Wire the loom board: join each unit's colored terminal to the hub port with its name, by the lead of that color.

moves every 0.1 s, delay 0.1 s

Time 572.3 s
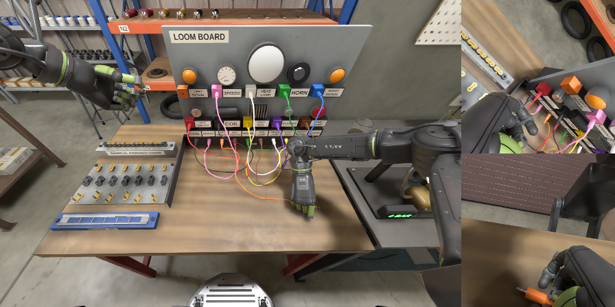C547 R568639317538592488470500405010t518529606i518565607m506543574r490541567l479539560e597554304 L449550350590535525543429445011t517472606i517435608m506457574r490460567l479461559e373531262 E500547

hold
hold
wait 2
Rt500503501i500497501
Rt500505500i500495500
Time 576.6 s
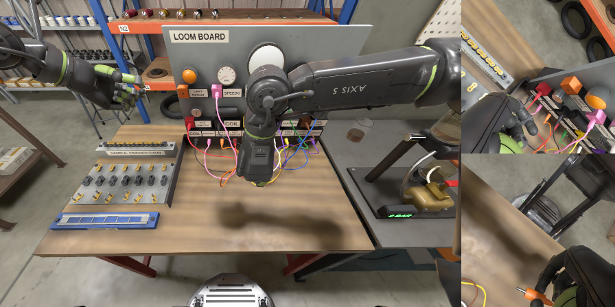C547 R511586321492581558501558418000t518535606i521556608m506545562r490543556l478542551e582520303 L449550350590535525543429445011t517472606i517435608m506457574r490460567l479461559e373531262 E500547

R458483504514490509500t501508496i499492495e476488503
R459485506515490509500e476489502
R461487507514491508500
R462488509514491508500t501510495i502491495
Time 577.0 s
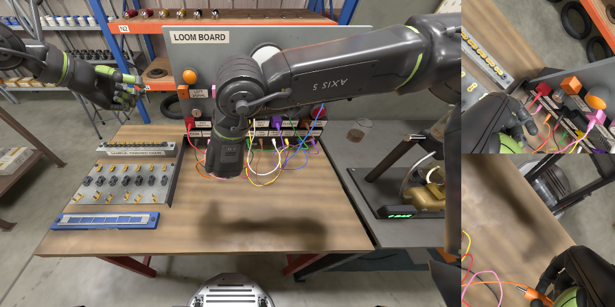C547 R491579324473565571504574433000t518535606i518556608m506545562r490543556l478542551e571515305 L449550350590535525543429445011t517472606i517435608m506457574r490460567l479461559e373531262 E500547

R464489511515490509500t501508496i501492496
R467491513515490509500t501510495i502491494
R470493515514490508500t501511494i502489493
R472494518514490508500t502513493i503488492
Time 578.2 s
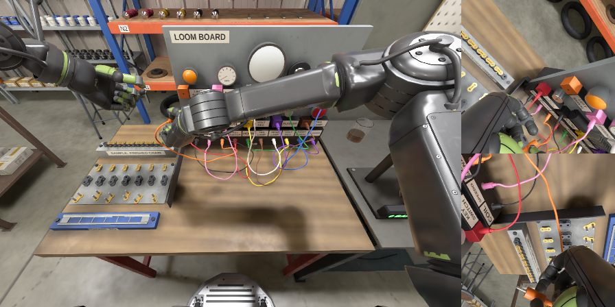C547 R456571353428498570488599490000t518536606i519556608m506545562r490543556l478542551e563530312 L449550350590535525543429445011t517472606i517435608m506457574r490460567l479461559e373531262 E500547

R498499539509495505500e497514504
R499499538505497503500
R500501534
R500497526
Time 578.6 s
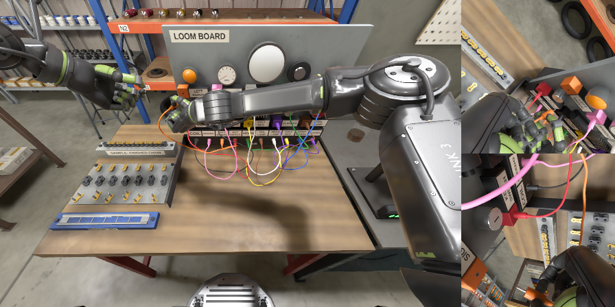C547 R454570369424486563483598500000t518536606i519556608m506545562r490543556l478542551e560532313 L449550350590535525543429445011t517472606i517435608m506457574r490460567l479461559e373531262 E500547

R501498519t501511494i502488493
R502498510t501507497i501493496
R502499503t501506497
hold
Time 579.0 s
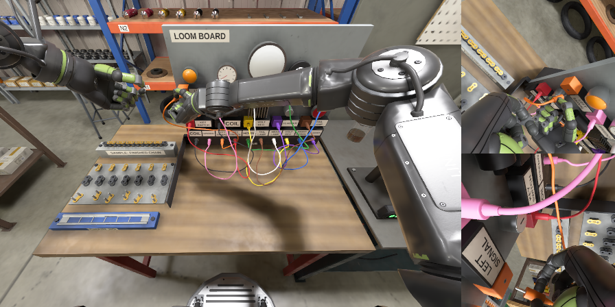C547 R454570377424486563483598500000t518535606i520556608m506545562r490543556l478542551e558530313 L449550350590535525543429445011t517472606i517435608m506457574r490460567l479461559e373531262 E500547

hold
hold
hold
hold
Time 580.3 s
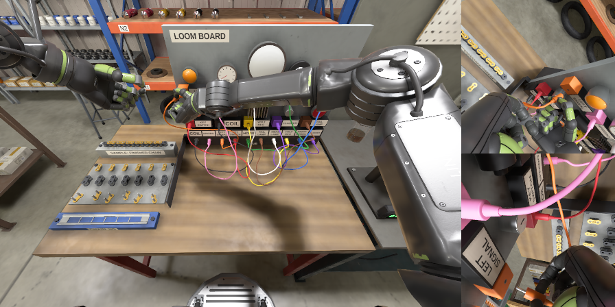C547 R454570377424487564483598500001t518535606i519556608m506545562r490543556l478542551e558530313 L449550350590535525543429445011t517472606i517435608m506457574r490460567l479461559e373531262 E500547

R502499503
R502500502e495496499
R503500502
R503499503
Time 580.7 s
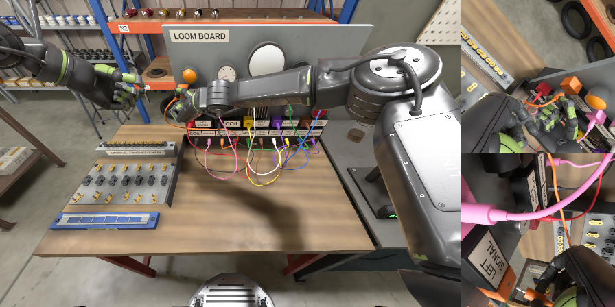C547 R454571378424487564483598500001t518535606i519556608m506545562r490543556l478542551e557529312 L449550350590535525543429445011t517472606i517435608m506457574r490460567l479461559e373531262 E500547

R502499503
R502499502
R502499502e500505502
R502499503e501508503
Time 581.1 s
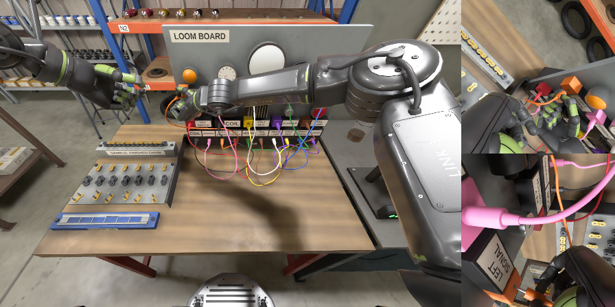C547 R454571380424487563483598500001t518535606i519556608m506545562r490543556l478542551e556529313 L449550350590535525543429445011t517472606i517435608m506457574r490460567l479461559e373531262 E500547

R504499502
R505500500
R506499498
R506500498t501507497
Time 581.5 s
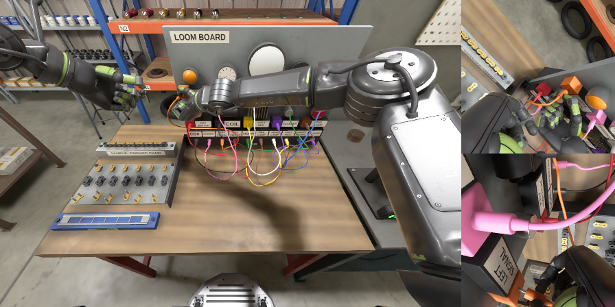C547 R456571381424487563483598500001t518535606i518556608m506545562r490543556l478542551e558531313 L449551350590535525543429445011t517472606i517435608m506457574r490460567l479461559e373531262 E500547

R506500499
R506499500
R506499500
R504499501t501510495i502490494
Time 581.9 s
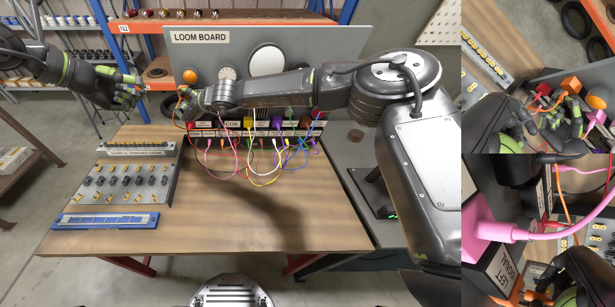C547 R457572381424487563483598500001t518535606i518557608m506545562r490543556l478542551e559531313 L449551350590535525543429445011t517472606i517435608m506457574r490460567l479461559e373531262 E500547

Rt501511494i503488493e500506501
R503498501t501513493i503487492
Rt501514492i503486491
Rt502516491i503484490
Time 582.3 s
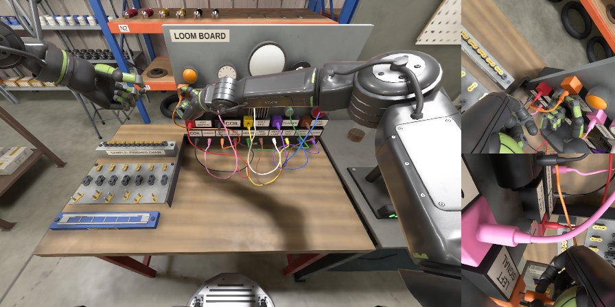C547 R457571382424487563483598500001t517535606i518557608m506545562r490543556l478542551e560532313 L449550350590535525543429445011t517472606i517435608m506457574r490460567l479461559e373531262 E500547

hold
Ri503484490
hold
Rt502517490i503483488
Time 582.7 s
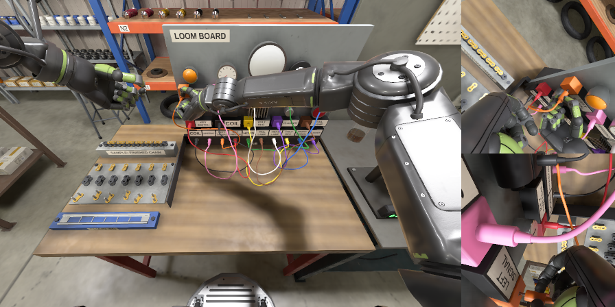C547 R457571381424487563483598500000t517535606i519557609m506545562r490543556l478542551e560532313 L449550350590535525543429445011t517472606i517435608m506457574r490460567l479461559e373531262 E500547

R503498503t503518489i504481487
R503498506
R503498508
R504498509
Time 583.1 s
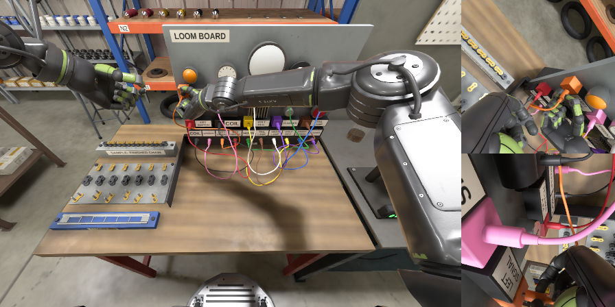C547 R457571383423487563483598500000t517536606i518557609m506545562r490543556l478542551e559532314 L449550350590535525543429445011t517472606i517435608m506457574r490460567l479461559e373531263 E500547

R504498511
R504498511
R504498510
R504498510
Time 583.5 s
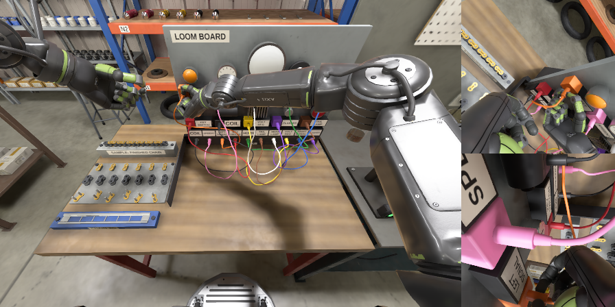C547 R457571386423487563483598499000t516536606i518557609m506545562r490543556l478542551e558534315 L449550350590535525543429444011t517472606i517435608m506457574r490460567l479461559e373531264 E500547

R504498511
R504499511
R504499512
R504499512
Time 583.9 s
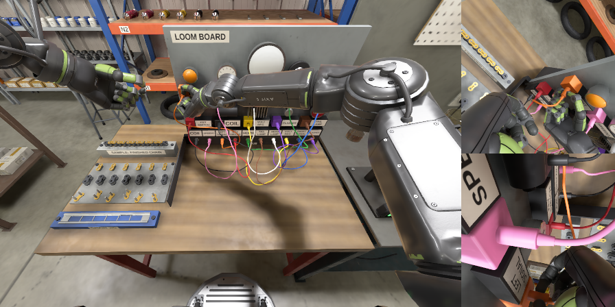C547 R457571386423487563483598499000t515536605i518557609m506545562r490543556l478542551e558534316 L449550350590535525543429444011t517472606i517435608m506457574r490460567l479461559e373531264 E500547

hold
hold
R504499506t505517491i504482488m500500501l500500501
R504499502t504509496i502490493m500499504r500499503l501499502e501496499
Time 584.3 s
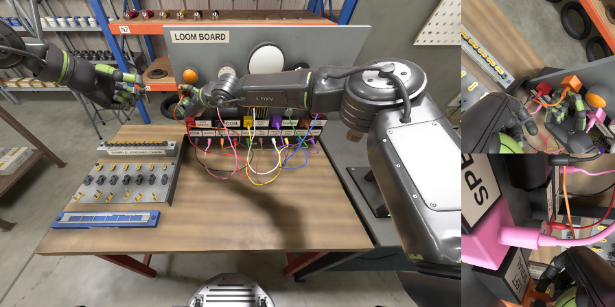C547 R457571386423487563483598499000t515536605i518557609m506545562r490543556l478542551e558534315 L449550350590535525543429444011t517472606i517435608m506457574r490460567l479461559e373531264 E500547

R503499501t503499500i500502497m500499509r500499504l501498505e501498500
Rt502493501i499508499m500500508r500498508l501498507
Rt502492502i499508500m500500507r500499505
Rm500499503l500500504
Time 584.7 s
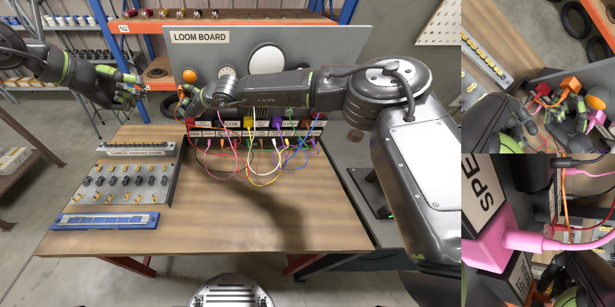C547 R458572386424487564483598500008t517530606i518564607m507544572r490541563l479539558e558534313 L449551350590535525543429445011t517472606i517435608m506457574r490460567l479461559e373531262 E500547

Rt501498500m500500502r500500502l500500503
Rm500500501r500500502l500500502
Ri500499500r500500502l501500500
Rr500500502
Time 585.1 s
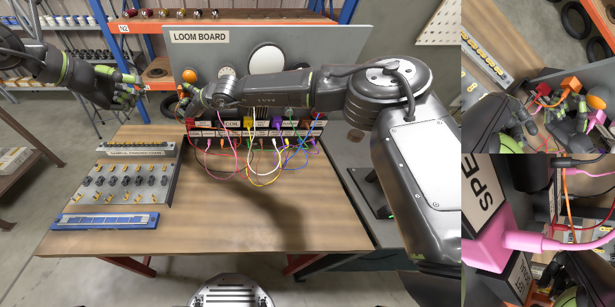C547 R458571385424487563483598500010t517529606i517566608m507543574r490541565l479539560e558533314 L449550349590535525543429445011t517472606i517435608m506457574r490460567l479461559e373531262 E500547

Rm499500501
hold
Rr500500501
R502499495t501499501m500501501
R503499488e507504500
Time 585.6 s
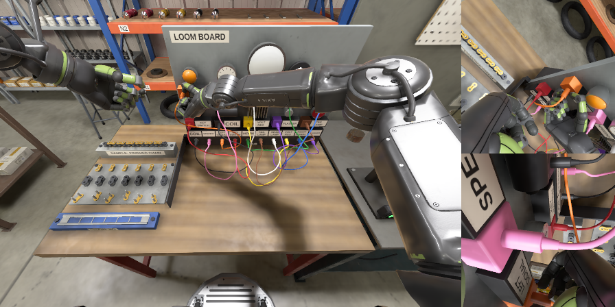C547 R458571385424487563483598500010t518529606i517565608m506543574r490540566l479539560e559533313 L449550350590535525543429445011t517472606i517435608m506457574r490460567l479461559e373531262 E500547

R505500480e514508501
R507500471t499500500
R509497466501500499500
R510499465502498495500
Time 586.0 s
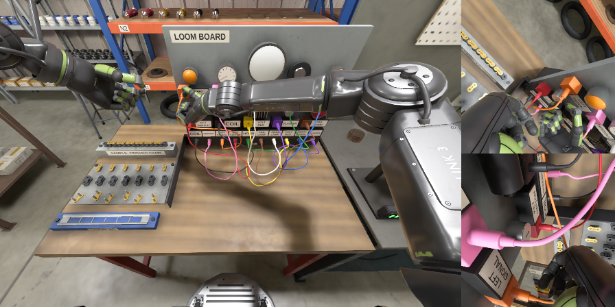C547 R460572374424487563484599500011t518528607i517565608m506544575r490540567l479539560e567536313 L449550349590535525543429445011t517472606i517435608m506457574r490460567l479461559e373531262 E500547

R510498467504495490500r500500499e511482494
R510497471505493487500e505471491
R510497474505493485500
R512498476505493484500
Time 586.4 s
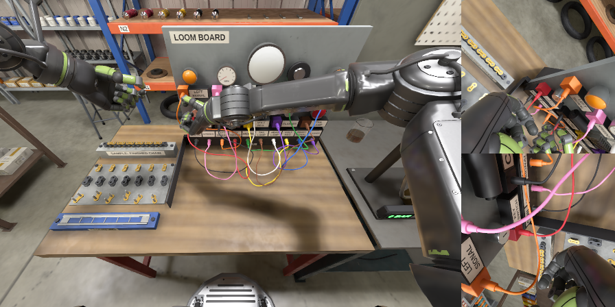C547 R464572361417498556501600506011t517528607i517565608m506544575r490540566l479539559e571527310 L449551350590535525543429445011t517472606i517435608m506457574r490460567l479461559e373531262 E500547

R515496478506493484500
R518496480505493484500
R520496481505493484500
R524495482505493485500
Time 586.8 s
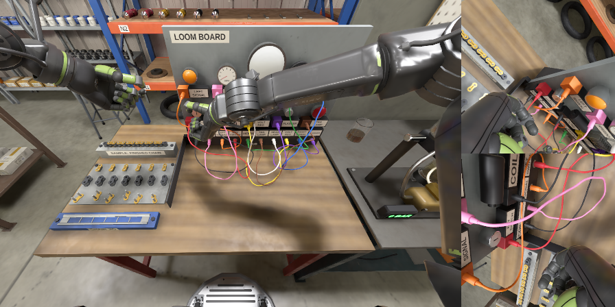C547 R473571351413516546526595517011t517528607i517565608m506544575r490540566l479539559e573515304 L449550350590535525543429445011t517472606i517435608m506457574r490460567l479461559e373531262 E500547

R528494483506493485500e513478482
R534493485506493484500
R540492487505493484500
R545491488505493485500
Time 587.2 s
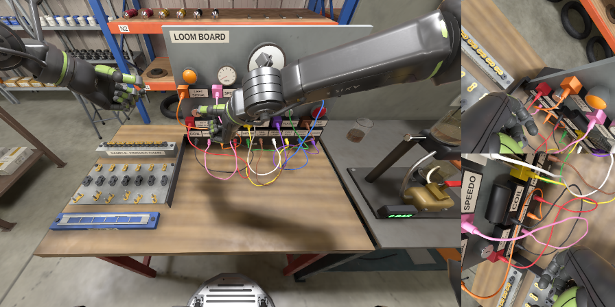C547 R486569346414531540543586526011t517528607i517565608m506544575r490540566l479539559e582507295 L449550350590535525543429445011t517472606i517435608m506457574r490460567l479461559e373531262 E500547

R549491490505494486500
R551491492505494487500e535497474
R551492493504495488500e535500473
R551492495504496489500e535506473
